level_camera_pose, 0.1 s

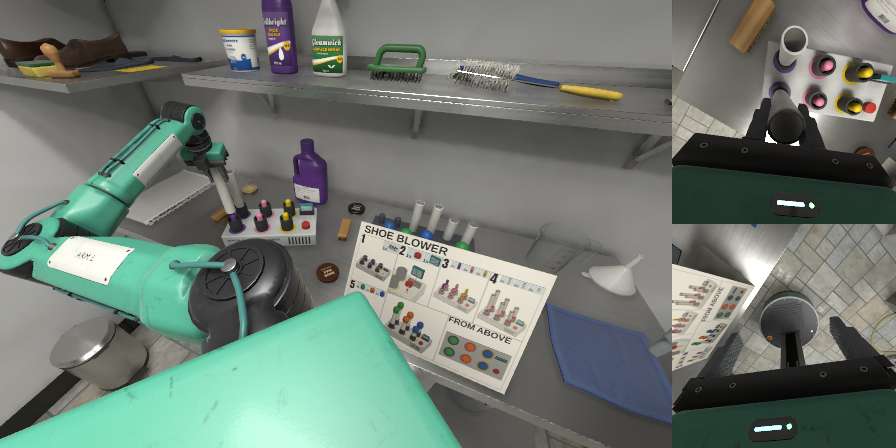R 422 298 67, 0 100 0, 42 0 -91, 110. L -376 378 673, -1 95 30, 100 0 3, 32. Base. Head 65 40. Camera 656, 0 65 76, 100 0 0
R606575267500600500542500409110 L406594418499595530600500503032 B500500500 E500500

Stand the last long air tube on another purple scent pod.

L406595418499595530600500503000
